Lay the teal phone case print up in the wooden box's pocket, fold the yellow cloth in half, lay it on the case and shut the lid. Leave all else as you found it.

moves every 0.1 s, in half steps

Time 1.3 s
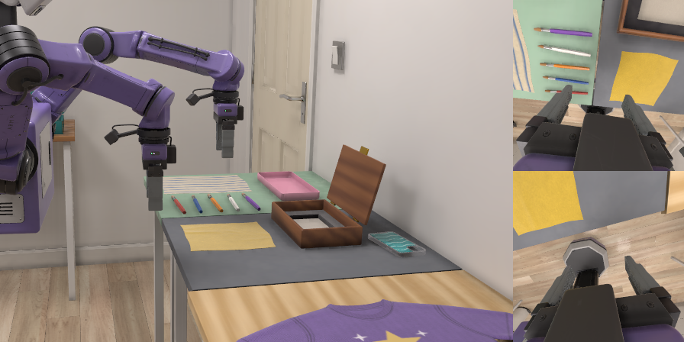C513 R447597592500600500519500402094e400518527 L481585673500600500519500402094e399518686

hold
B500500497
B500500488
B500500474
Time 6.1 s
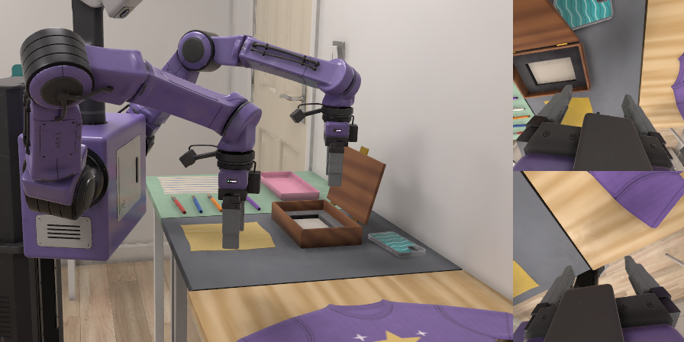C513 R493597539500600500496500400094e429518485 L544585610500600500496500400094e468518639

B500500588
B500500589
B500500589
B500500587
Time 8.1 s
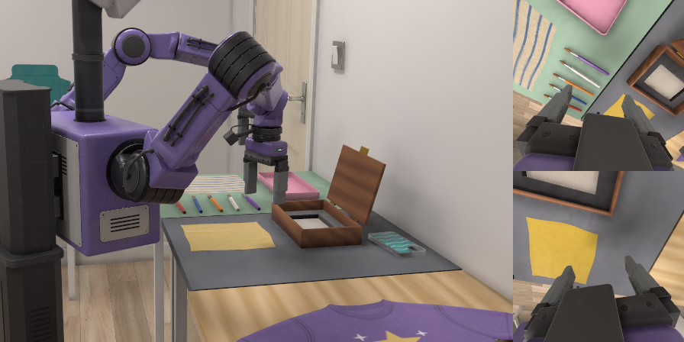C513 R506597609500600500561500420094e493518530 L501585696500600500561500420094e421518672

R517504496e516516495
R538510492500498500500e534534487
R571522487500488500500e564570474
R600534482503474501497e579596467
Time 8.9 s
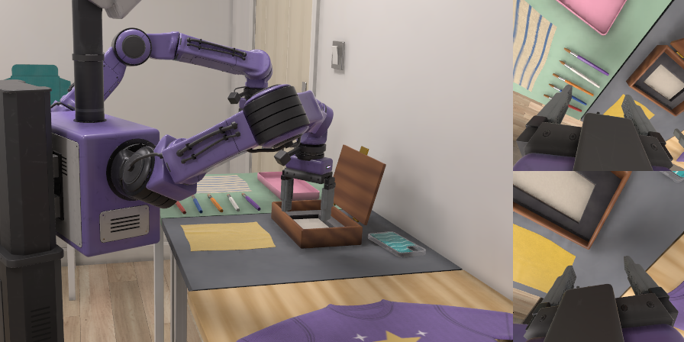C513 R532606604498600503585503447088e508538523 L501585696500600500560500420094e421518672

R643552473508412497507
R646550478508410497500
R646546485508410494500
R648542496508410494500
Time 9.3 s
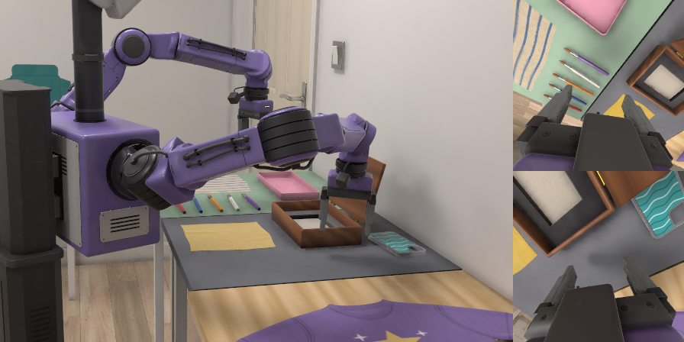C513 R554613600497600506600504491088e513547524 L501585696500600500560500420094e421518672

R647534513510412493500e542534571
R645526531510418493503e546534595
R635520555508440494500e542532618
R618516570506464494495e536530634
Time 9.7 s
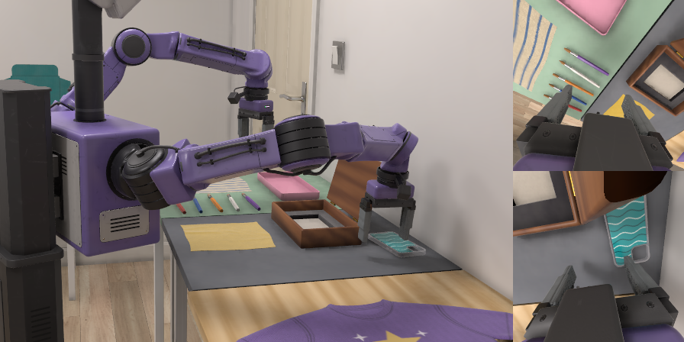C513 R576618604495600508595502530091e520552537 L501585696500600500560500420094e421518672

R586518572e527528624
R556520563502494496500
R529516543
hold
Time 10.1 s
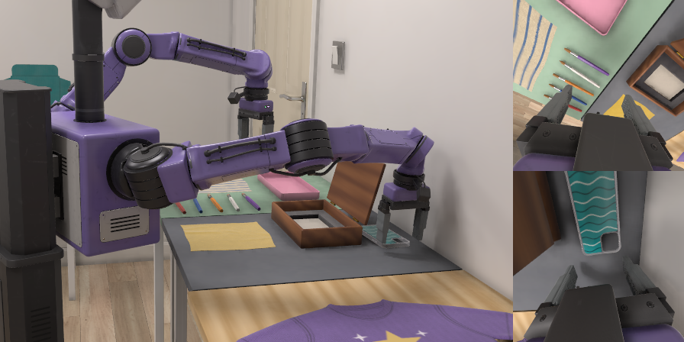C513 R585621613495599509594501535086e523556554 L501585696500600500560500420094e421518672

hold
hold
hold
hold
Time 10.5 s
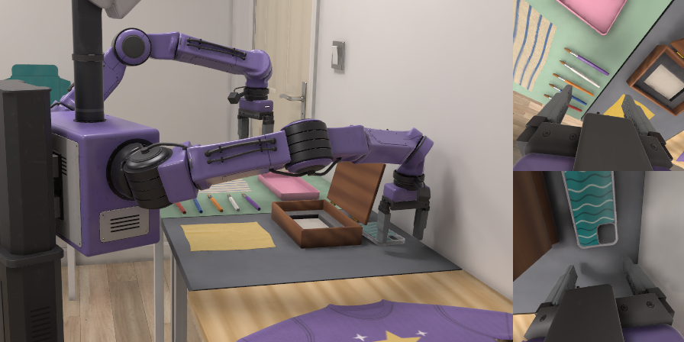C513 R586621614496599509594500535086e524557555 L501585696500600500560500420094e421518672

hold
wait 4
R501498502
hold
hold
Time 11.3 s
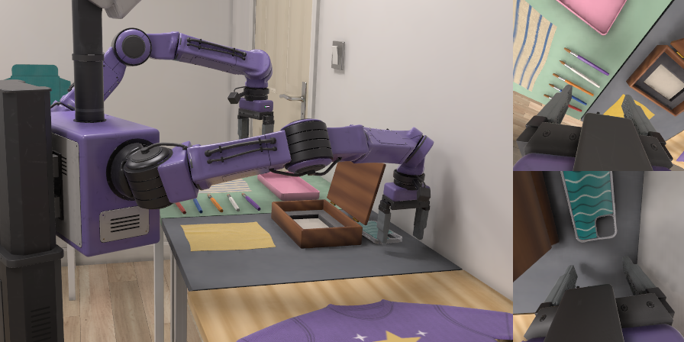C513 R586621614496599510594500535086e524557555 L501585696500600500560500420094e421518672

R498500501
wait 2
R499500503506500501500
R498500508513500506500
R497498517525502510500
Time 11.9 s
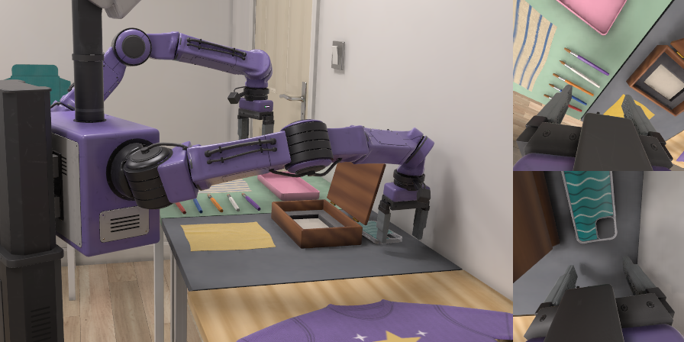C513 R585621615495599513594500535086e524557555 L501585696500600500560500420094e421518672

R494498523538502513500
R493496529549504516500
R492496532555504519500
R493492533559504521500
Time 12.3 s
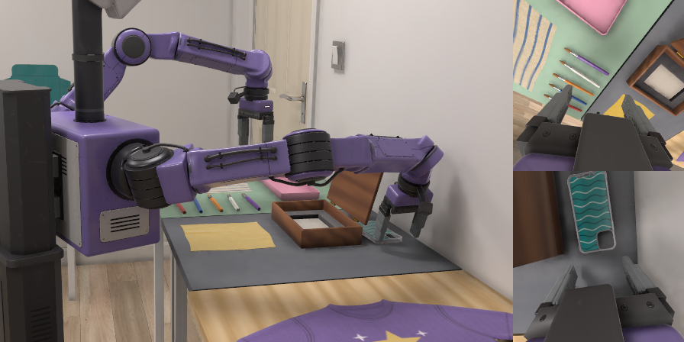C513 R584620619488592536594500533086e524560550 L501585696500600500560500420094e421518672

R492492532559504521503
R494490530556504520500
R493490529553504518500
R494492523544504516496
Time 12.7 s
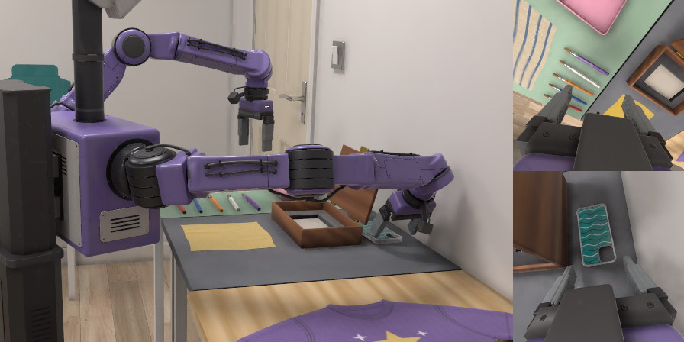C513 R583619624480576562595500531088e524566545 L501585696500600500560500420094e421518672

R497494517534504511500
R498496511522502507500
hold
hold
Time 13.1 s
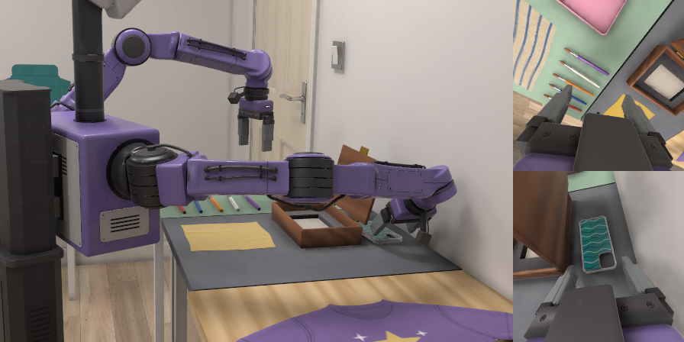C513 R583619626478567571595500530085e525569543 L501585696500600500560500420094e421518672

hold
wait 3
R497508509
R493516519500498500500
R492522527
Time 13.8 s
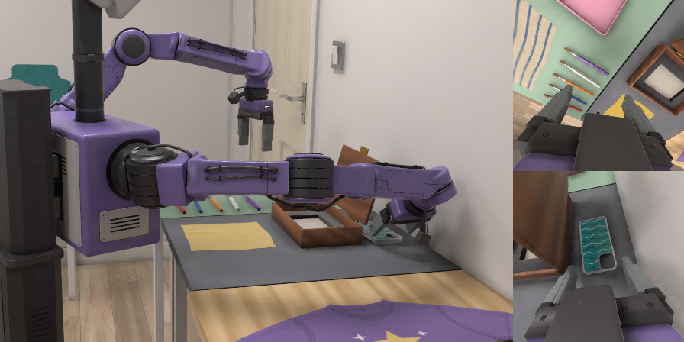C513 R583619626477567571595500530085e525570544 L501585696500600500560500420094e421518672

R490524528
R492522527
R493518522
R494512513
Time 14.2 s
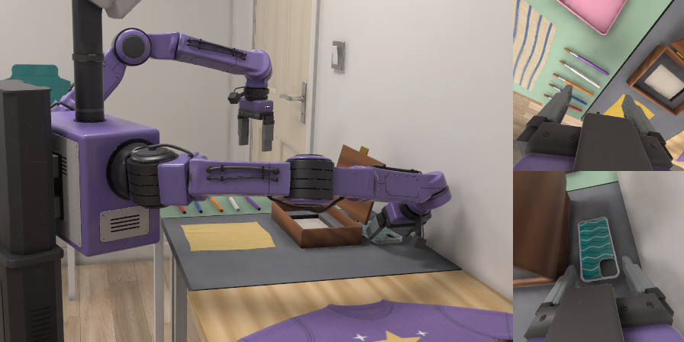C513 R581623631477567571595500531085e525571546 L501585696500600500560500420094e421518672

hold
hold
hold
hold
R500500500500500500483
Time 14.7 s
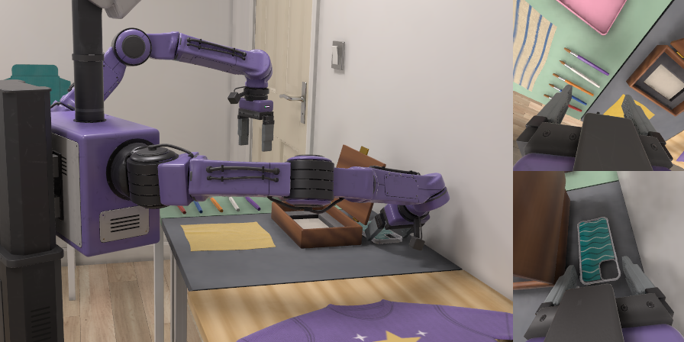C513 R581624631477567571595500531085e525571547 L501585696500600500560500420094e421518672

hold
hold
hold
R501498494
R504494481500502500492
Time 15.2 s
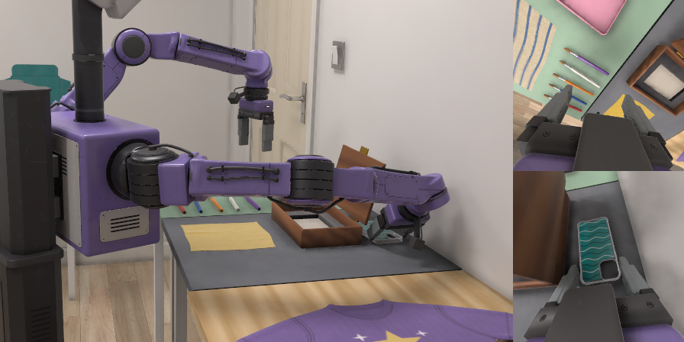C513 R581624631477567571595500531075e525572547 L501585696500600500560500420094e421518672

R510490460
R514484438500504500500
R518480419500508500500
R520474400500514500500e483496420
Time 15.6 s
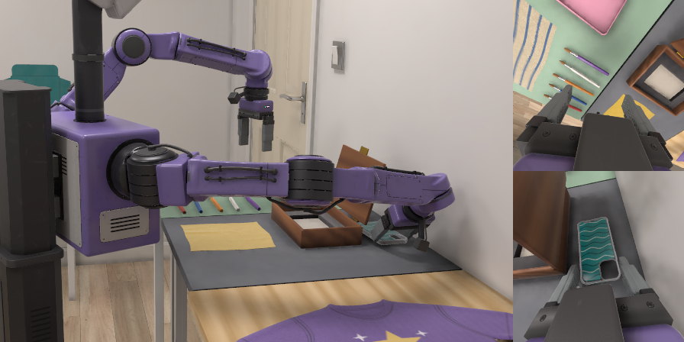C513 R583622624478567571596500529075e524571541 L501585696500600500560500420094e421518672

R519470387500518500500
R517466376500522500500
R511466375500522500500
R503464381500520500500
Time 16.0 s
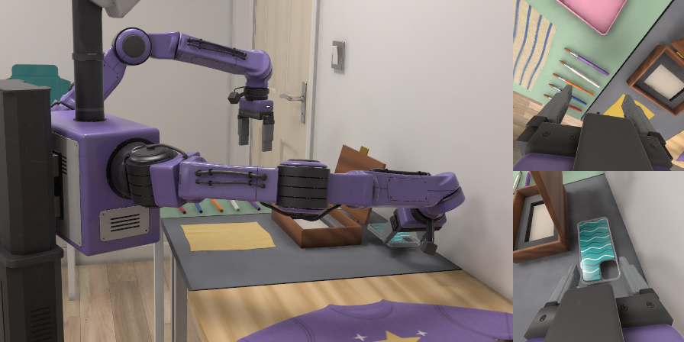C513 R586617606486567573598500518075e520569526 L501585696500600500560500420094e422518672

R495468395501516502500
R493474416501512502500
R491482443501508502500
hold
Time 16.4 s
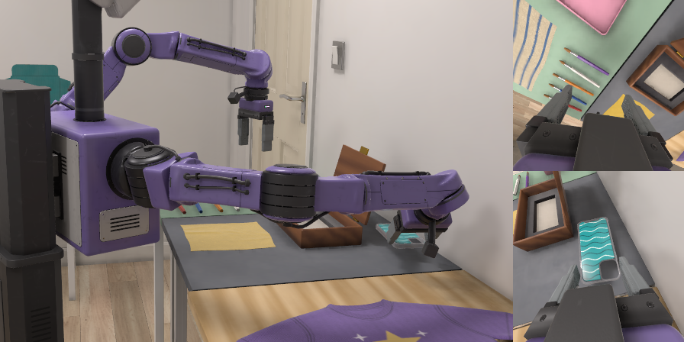C513 R585613592492567574599500511075e514569515 L501585696500600500560500420094e422518672

R497494488500502500500
hold
R499498498
hold
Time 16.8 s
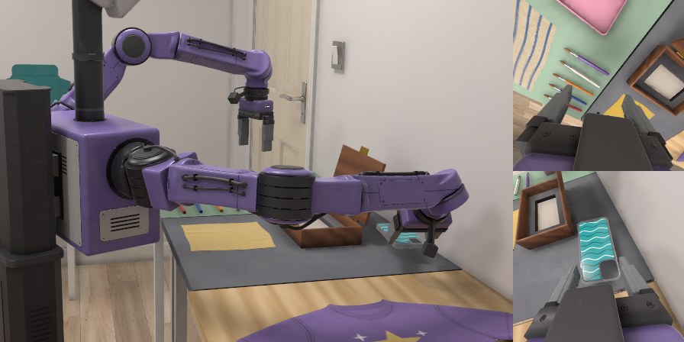C513 R585612590493567574600500510075e513569514 L501585696500600500560500420094e421518672

hold
hold
R488494489
R473488477500498500500
R442480464500494500500
